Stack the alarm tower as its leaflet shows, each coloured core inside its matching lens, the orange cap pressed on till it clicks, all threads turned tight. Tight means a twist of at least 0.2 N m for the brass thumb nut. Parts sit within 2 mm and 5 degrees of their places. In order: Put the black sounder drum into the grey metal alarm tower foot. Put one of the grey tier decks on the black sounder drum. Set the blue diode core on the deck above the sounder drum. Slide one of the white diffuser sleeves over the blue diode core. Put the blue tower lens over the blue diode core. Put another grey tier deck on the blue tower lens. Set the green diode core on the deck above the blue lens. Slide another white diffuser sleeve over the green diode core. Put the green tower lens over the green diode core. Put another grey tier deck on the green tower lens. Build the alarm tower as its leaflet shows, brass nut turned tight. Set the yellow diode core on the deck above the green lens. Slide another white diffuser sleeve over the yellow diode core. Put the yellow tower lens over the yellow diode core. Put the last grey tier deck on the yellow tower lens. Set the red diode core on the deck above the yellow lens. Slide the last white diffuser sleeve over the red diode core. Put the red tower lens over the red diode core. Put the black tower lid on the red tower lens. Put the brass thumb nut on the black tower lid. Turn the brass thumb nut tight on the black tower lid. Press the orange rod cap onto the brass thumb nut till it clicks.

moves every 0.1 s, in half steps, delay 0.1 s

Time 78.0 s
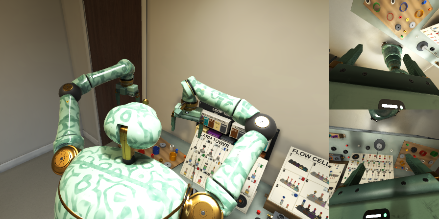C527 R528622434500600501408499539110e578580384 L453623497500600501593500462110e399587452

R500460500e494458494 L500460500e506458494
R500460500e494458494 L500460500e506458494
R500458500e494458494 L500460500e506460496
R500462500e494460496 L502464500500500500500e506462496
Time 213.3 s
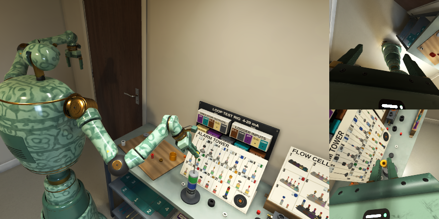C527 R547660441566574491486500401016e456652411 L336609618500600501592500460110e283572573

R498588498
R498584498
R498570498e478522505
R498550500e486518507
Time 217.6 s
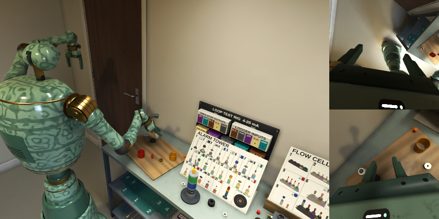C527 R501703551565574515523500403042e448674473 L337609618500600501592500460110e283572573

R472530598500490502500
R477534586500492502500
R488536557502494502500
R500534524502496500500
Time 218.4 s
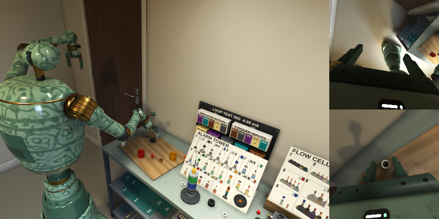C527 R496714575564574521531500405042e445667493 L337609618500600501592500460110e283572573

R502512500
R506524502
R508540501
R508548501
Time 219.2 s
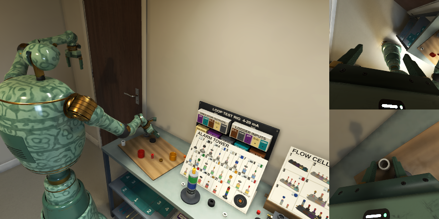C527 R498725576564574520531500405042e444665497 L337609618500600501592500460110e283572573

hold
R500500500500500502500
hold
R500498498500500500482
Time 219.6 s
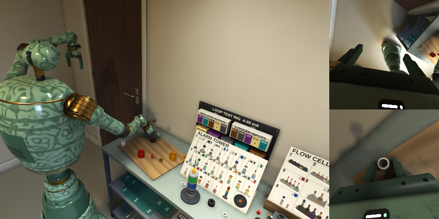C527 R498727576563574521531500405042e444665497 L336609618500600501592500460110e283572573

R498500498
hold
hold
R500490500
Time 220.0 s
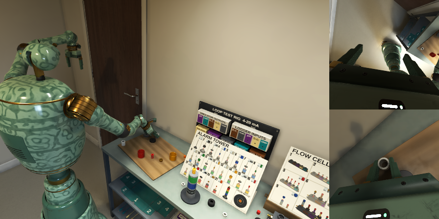C527 R497727576563574521531500405027e444665497 L336609618500600501592500460110e283572573

R500476500
R502448498
R502418496
R509406479
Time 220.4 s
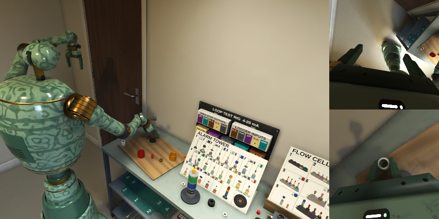C527 R497722576563575521531500405027e445666495 L337609618500600501592500460110e283572573

R521414449
R529430422500502500500
R536444408
R538450403
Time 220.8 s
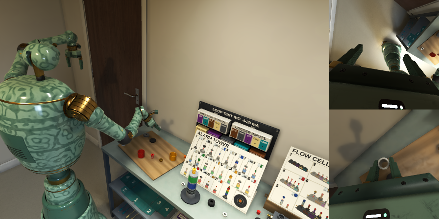C527 R501704566563575521531501405027e449669484 L336609619500600501592500460110e283572573

R538454401
R538454401500504500500e515508425
R538454399
R538454399498504500500
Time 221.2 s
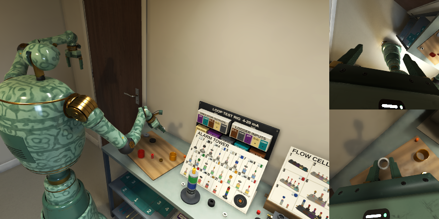C527 R508694546564574521530501405027e454672467 L337609618500600501592500460110e283572573

R538454399498504500500
R538454399500508500500
R538454399500508500500
R538454399498510500500e506488441
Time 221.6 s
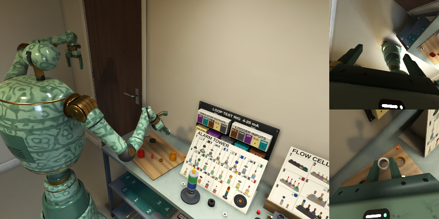C527 R516684525564574519527501404027e457670452 L337609618500600501592500460110e283572573

R538454399498512500500e503490450
R540454399500514500500e501488454
R540452397500514500500e501486456
R538452397498516500500e502486462
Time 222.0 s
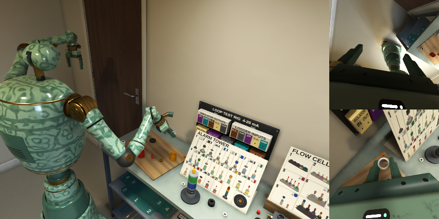C527 R524675505565574514520501402027e458668440 L336609618500600501592500460110e283572573

R538454397498518500500e502488470
R538452397500520500500e502488476
R538452397500520500500e505488480
R538454397498520500500
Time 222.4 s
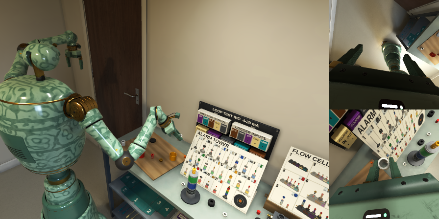C527 R531665484566574506508501400027e458665433 L336609618500600501592500460110e283572573

R538454397498522500500
R538454397500522500500
R538454397500520500500
R538466397500516500500
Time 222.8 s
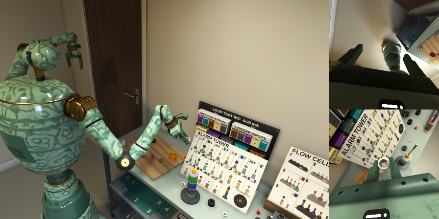C527 R539655463567575497494501400027e460662429 L337609618500600501592500460110e283572573

R536484400498512500500
R529506420
R517522451
R507524480
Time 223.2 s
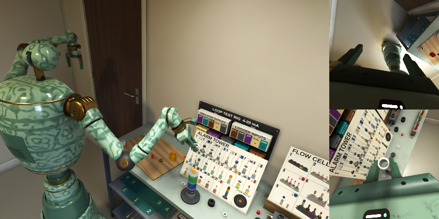C527 R546651443566575491486500401027e461658424 L337609618500600501592500460110e283572573

hold
hold
hold
hold
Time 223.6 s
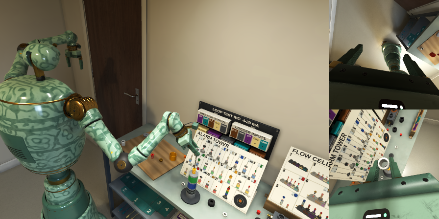C527 R547655441566575491486500401027e459659423 L336609618500600501592500460110e283572573

R500514498500500498500
R500530498e482518503
R498552500
R498568500
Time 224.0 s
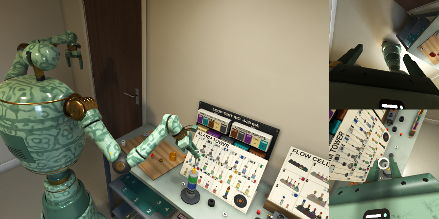C527 R547659440566574491486500401027e457661423 L336609618500600501592500460110e283572573

R498576498
R498572498
R498556500
R500538500
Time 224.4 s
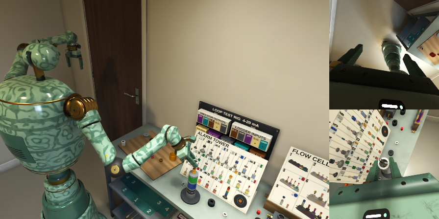C527 R547674440566574490486500401027e451665422 L337609618500600501592500460110e283572573

R500530500
R498530498
R498530498
R500528500
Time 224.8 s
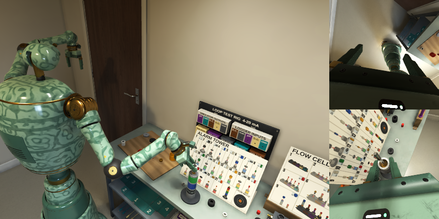C527 R547681440566574490486500401027e448667421 L337609618500600501592500460110e283572573

R500518500
hold
hold
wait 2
R498502500
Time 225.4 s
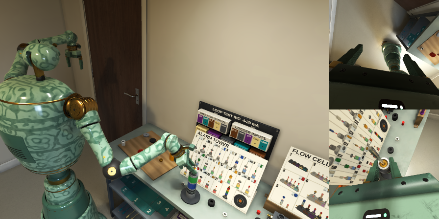C527 R547684440566574491486500401027e447667421 L336609618500600501592500460110e283572573

R498504500e498506506
hold
R500500500500500500515
hold
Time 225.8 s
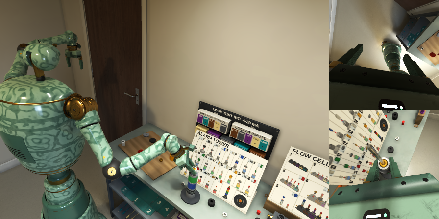C527 R547685440566574491486500401027e446668421 L336609618500600501592500460110e283572573

hold
hold
R498498500
R484492501
R466486504500500500522
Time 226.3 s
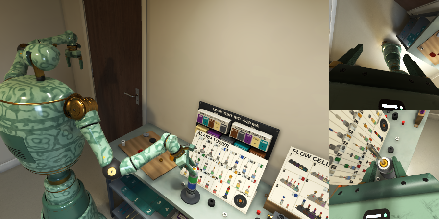C527 R547685441566574491486500401042e446668421 L337609618500600501592500460110e283572573

R441476514502502500500
R422472529
R436476558500508500500e483528541
R460484589498514502500e511528575
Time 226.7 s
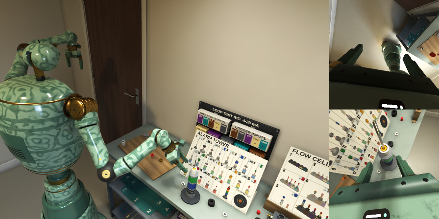C527 R534680445566574490485501401064e440672421 L336609618500600501592500460110e283572573

R479492608500518502500e526524595
R485496611500516500500e526518599
R485504611500512500500
R483516609500508500500
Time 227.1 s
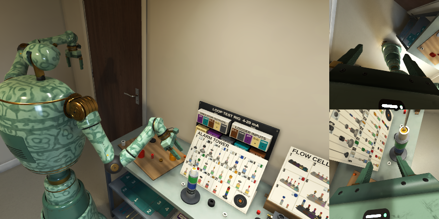C527 R529678467565574482473500404064e443677438 L337609618500600501592500460110e283572573

R485534605
R486548601500498500500
R488562595500492500500
R488570589502488500500
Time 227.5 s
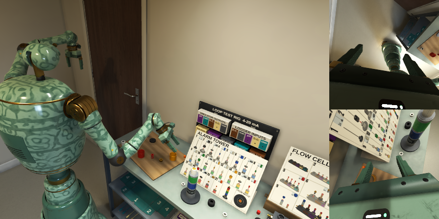C527 R526686489564574481471500404064e445678453 L337609618500600501592500460110e283572573

R487574585502486500500
R487576583502486500500
R491578577502488502500
R494578568502488502500
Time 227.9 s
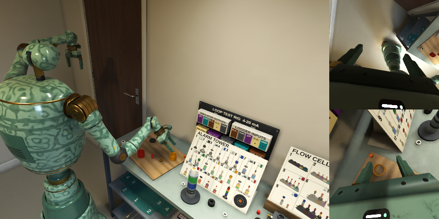C527 R524702507566574486480500402064e445678457 L336609618500600501592500460110e283572573

R499566542
R503548516
R504524502502498500500
hold
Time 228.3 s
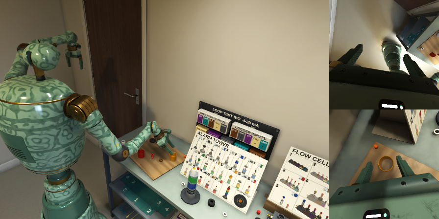C527 R524714515566574489484500401064e447677460 L337609618500600501592500460110e283572573

R502500498500498500500
hold
hold
R504508498
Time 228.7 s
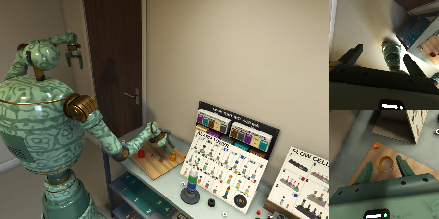C527 R524714515566574490485500401064e447677460 L336609618500600501592500460110e283572573

R508520495
R510536495
R508546497
R504540498
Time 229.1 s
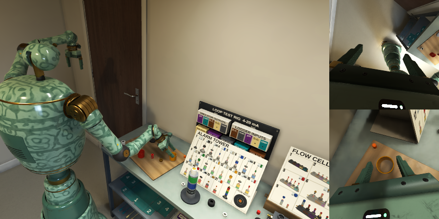C527 R526720514566574490485500401064e448676460 L336609618500600501592500460110e283572573

R500528498
R498516500
R500510500
hold
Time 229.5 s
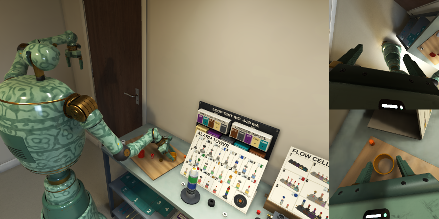C527 R526725514566574490485500401064e448676460 L336609618500600501592500460110e283572573

hold
hold
R498500498500500500482
hold
hold
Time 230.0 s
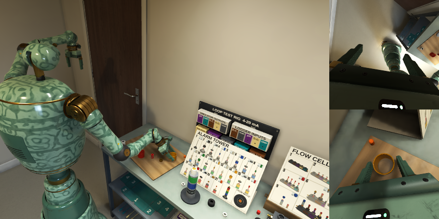C527 R526726514566574490485500401059e449676460 L336609618500600501592500460110e283572573

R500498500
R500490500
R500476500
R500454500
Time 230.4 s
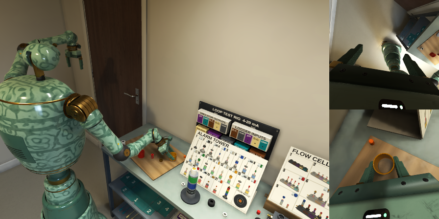C527 R526725514566574490485500401049e449676460 L337609618500600501592500460110e283572573

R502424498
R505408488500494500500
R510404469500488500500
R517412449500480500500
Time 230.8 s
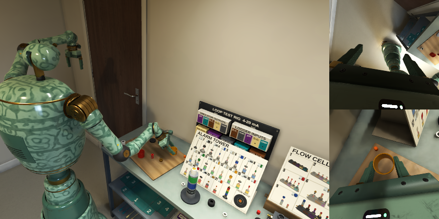C527 R527712513566574491486501401050e449676458 L336609618500600501592500460110e283572573

R522422434500474500507
R523428426498470500506e516476409
R521430424500470500500
R521428424500476500500
